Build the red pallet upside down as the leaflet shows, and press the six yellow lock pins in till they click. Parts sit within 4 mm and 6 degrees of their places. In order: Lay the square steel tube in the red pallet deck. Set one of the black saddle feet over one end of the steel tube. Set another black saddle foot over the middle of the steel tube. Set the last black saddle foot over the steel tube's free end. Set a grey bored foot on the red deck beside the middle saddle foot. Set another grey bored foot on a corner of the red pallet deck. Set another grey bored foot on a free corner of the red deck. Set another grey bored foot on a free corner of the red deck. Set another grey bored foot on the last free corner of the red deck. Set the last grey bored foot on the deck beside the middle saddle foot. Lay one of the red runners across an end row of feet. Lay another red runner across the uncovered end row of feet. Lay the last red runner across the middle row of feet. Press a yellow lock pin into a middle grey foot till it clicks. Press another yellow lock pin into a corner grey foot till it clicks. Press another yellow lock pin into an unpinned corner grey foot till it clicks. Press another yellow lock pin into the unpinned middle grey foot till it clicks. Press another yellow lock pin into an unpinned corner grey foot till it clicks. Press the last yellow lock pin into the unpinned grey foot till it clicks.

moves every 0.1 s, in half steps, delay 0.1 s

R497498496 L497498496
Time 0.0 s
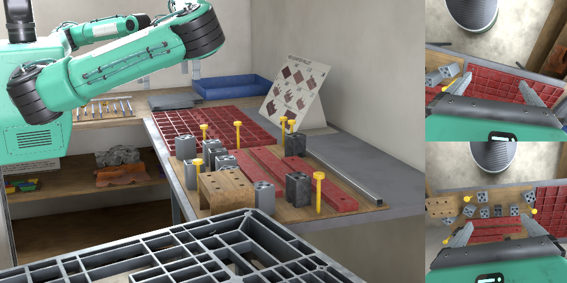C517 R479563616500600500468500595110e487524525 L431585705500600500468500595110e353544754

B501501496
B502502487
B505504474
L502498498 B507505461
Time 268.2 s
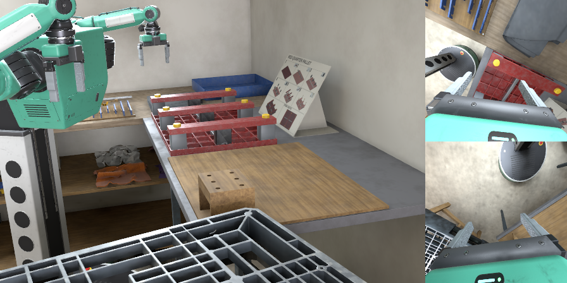C517 R404563560499600500529500596110e336548513 L431583816500600500588500547109e339543817

hold
hold
hold
hold
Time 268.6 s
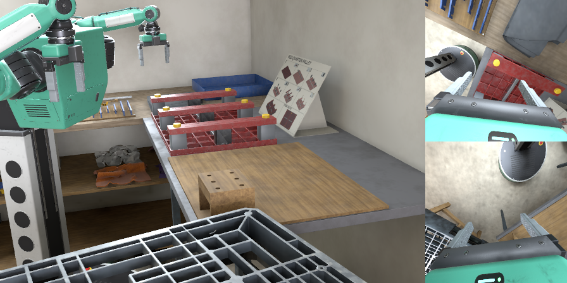C517 R404563560499600500529500596110e336548513 L431583816500600500588500547109e339543817

hold
hold
hold
hold
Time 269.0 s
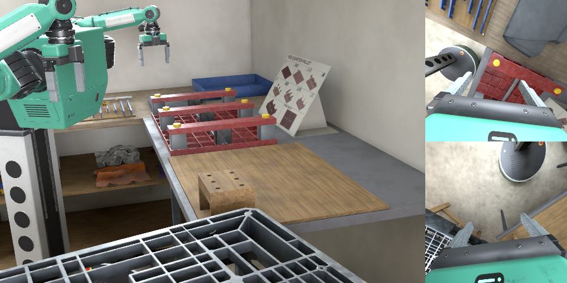C517 R404563560499600500529500596110e336548513 L431583816500600500588500547109e339543817

done
